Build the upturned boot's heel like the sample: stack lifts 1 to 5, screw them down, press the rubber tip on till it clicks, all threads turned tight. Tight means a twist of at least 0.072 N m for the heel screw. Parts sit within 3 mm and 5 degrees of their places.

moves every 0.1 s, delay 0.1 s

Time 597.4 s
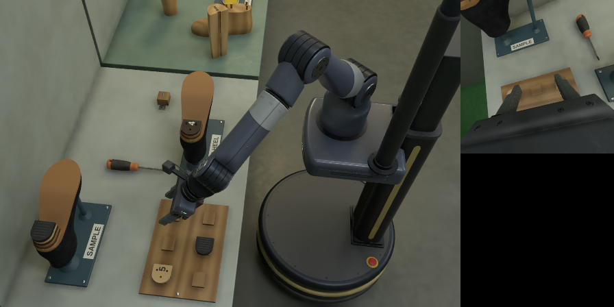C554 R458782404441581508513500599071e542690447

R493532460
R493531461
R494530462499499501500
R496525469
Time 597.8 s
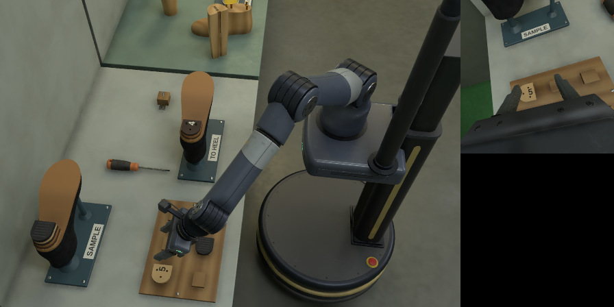C554 R454797386440580508513500599071e537709435

R497516479500500501500
R498508490500500501500
R500502497
hold
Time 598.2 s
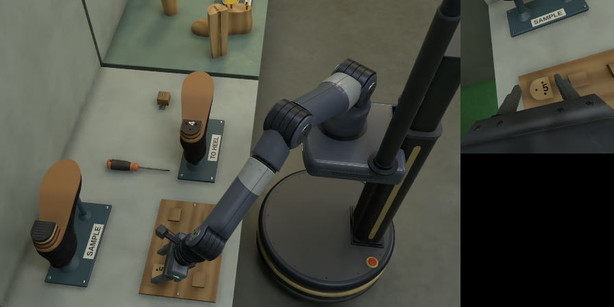C554 R453804378439579508513500599071e537718431

R501499501
hold
R501503501
R501509501
R501513501
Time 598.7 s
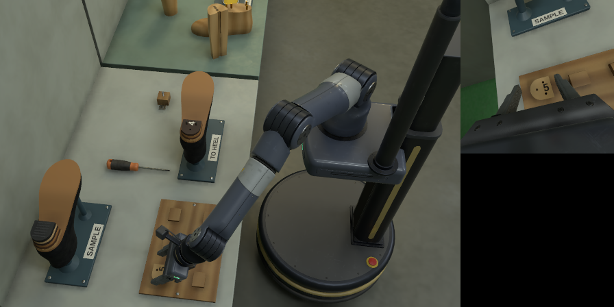C554 R453805378439579508513500599071e536719431

R500515501
R500514501
R501510501
R501505500
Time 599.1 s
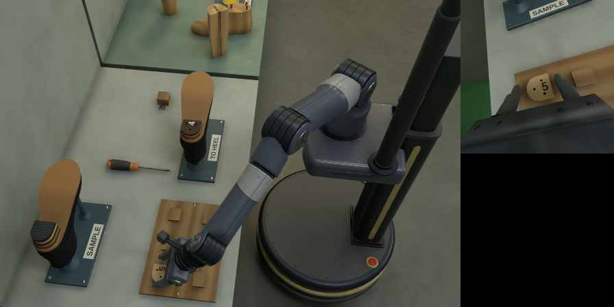C554 R453812378439579508512500599071e536723430

hold
R501500501
R501499501500500501468
hold
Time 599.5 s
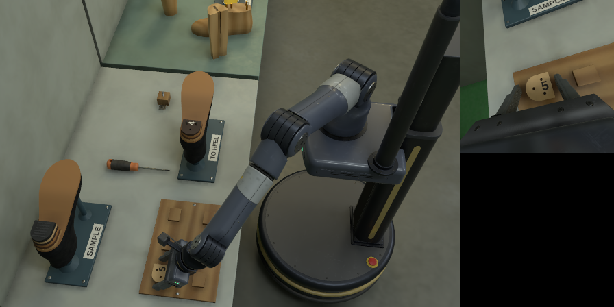C554 R453813378439579508513500599071e536723429

hold
hold
hold
hold
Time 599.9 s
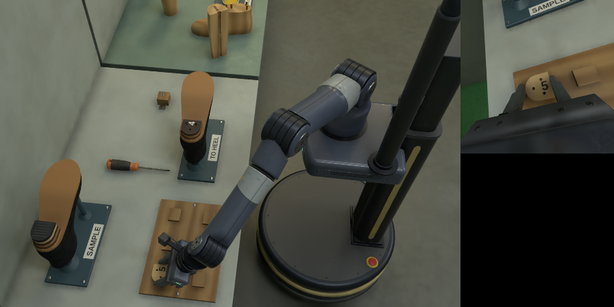C554 R453813378439579508512500599052e536723429

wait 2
R501487502
R501475505
R503466515
R505462527
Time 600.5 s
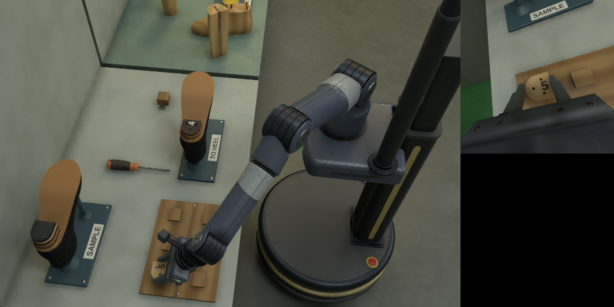C554 R453806380439578508512500599052e537715432

R507462536
R508463541
R508464542
R507465541
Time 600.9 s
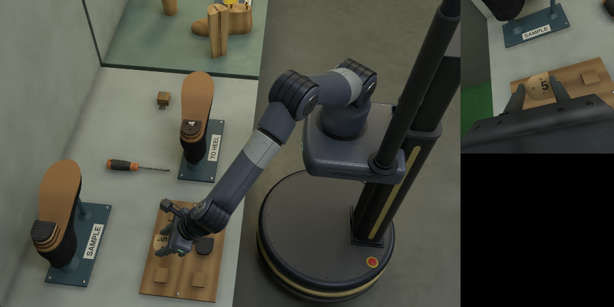C554 R456790395438578507512501599052e541694444

R508465541
R508464542
R508464542
R507465542
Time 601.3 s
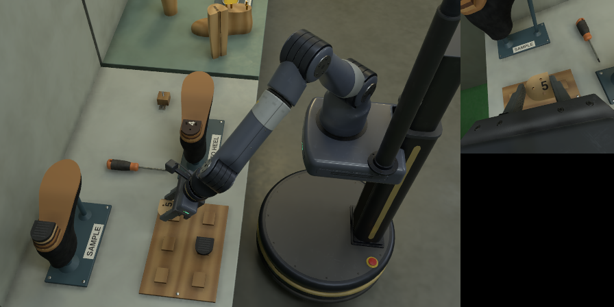C554 R460774414438578507512500599052e548678458

R508466543
R509468544
R510474547
R511481550
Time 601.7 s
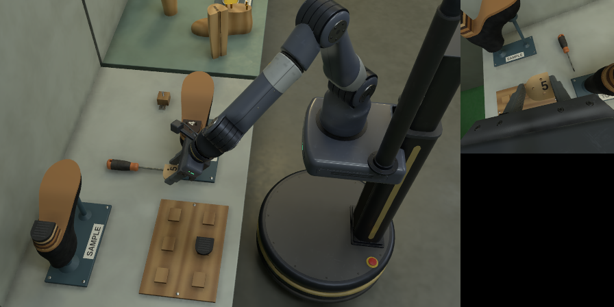C554 R463760433438578507512500599052e558667473

R512489552
R513496552
R513501551
R513503547
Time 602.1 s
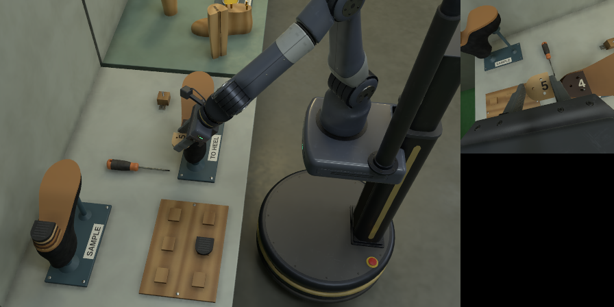C554 R469756455439579507512500599052e567661485

R510503535
R506501522
R503500511
R501500504
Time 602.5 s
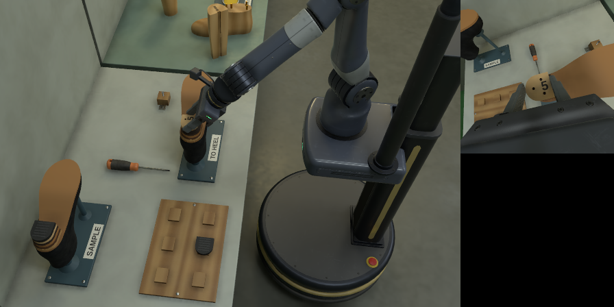C554 R473758469439579507512500599052e571660489

hold
hold
R501503500500501500500
R501506499
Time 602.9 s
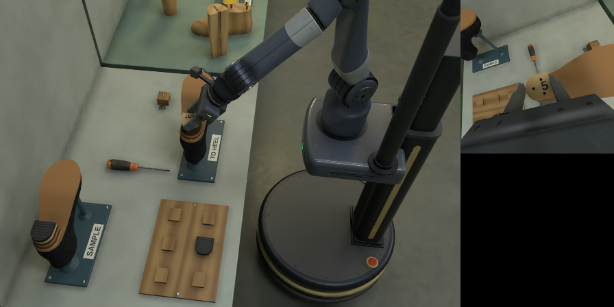C554 R473758469439579508513500599052e570660488

R500507500
R500507501
R500508501
R501507500
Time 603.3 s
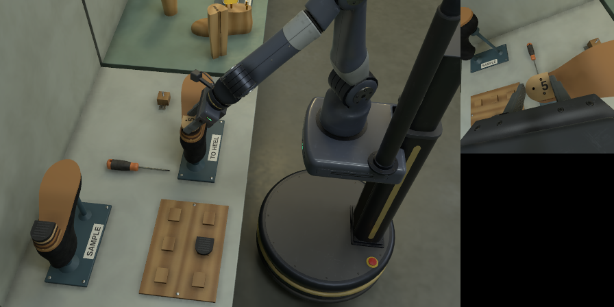C554 R472761469439579508513500599052e568661487

R501504500
hold
hold
R501501501500500500514
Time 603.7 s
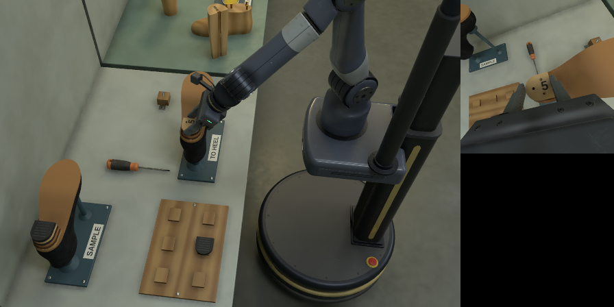C554 R473763468439579508513500599052e567661487

hold
hold
hold
R500493501
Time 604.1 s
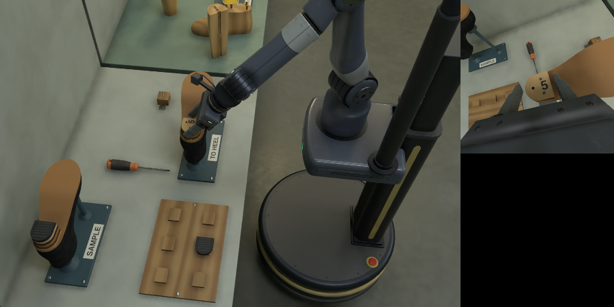C554 R473763468439579508513500599066e567661487

R500483502
R495481513498502498500
R487488531497504494500
R482495544497505492470
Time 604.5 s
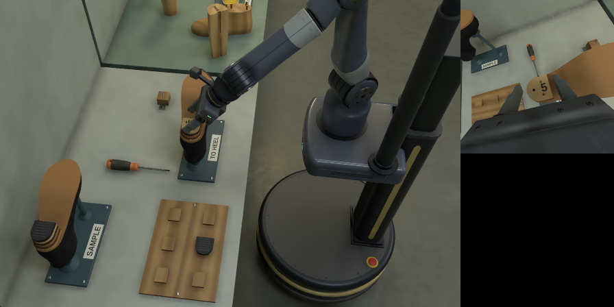C554 R471757473441580508515501599066e569660490

R480499548497505492500
R480500550496505492500
R480501550496505492500
R480501549497504492500
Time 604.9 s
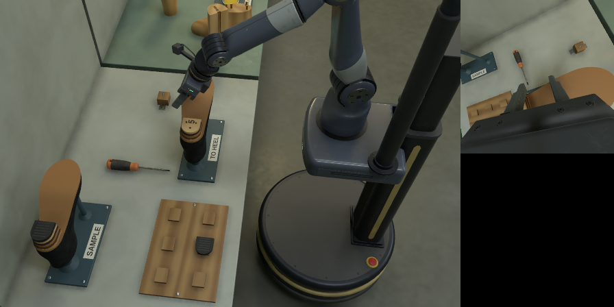C554 R462757494452588507523505597040e561662496

R480501549497505491500
R480503548496505491500
R481507547496505491500
R483516545497506491500
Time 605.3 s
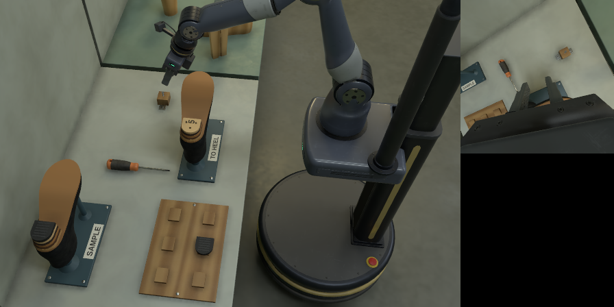C554 R453758515466594505531507595036e547669504

R485526541498507491500
R488536535498506490500
R492543526498506491500
R494548522498506491500
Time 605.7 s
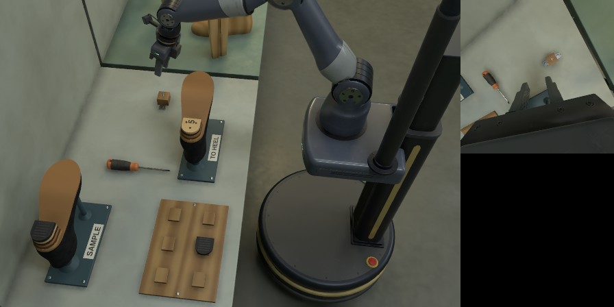C554 R447771532481598503541505591036e531682512

R495548520498506492500
R496549519498506492500
R497547518499505492500
R497538515499504493500
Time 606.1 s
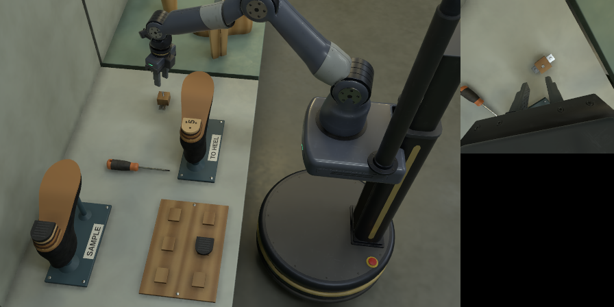C554 R444793541494600501549502587036e519698519

R498525510499503496500
R500512505500502498500
R501504501
R500500500
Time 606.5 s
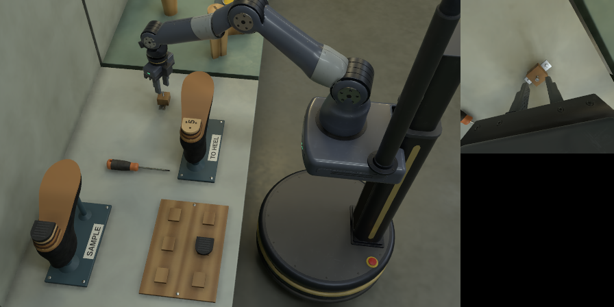C554 R443803544500600500553500585036e515706521

hold
hold
R501505499500500500489
R501511499
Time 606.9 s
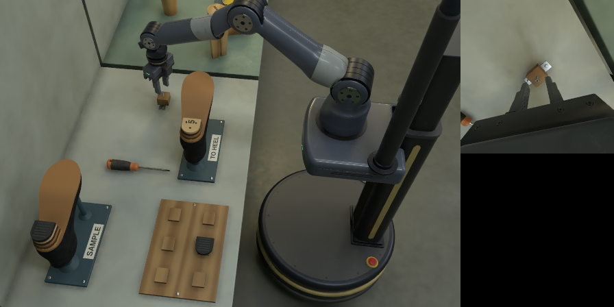C554 R443804544500600500553500585033e514706521

R501512500
R501509500
R501504500
hold
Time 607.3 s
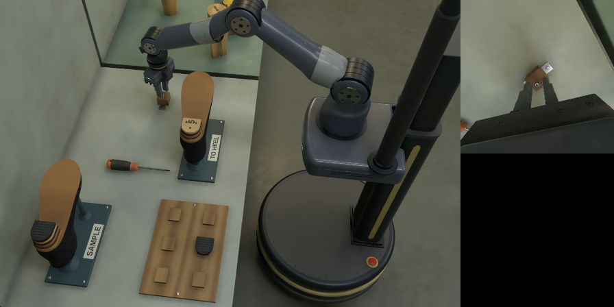C554 R443808544500600500553500585025e513708522

R501499500500500501476
hold
hold
hold
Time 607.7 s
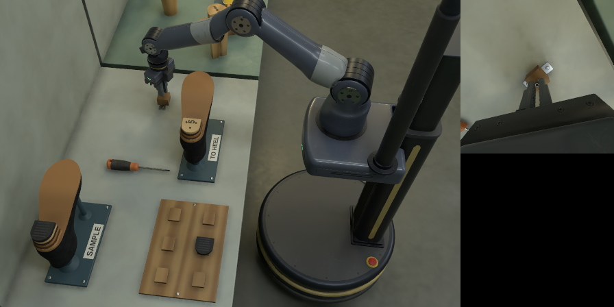C554 R443808544500600500553500585008e514708522

hold
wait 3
R501491500
R501482500
R501474500
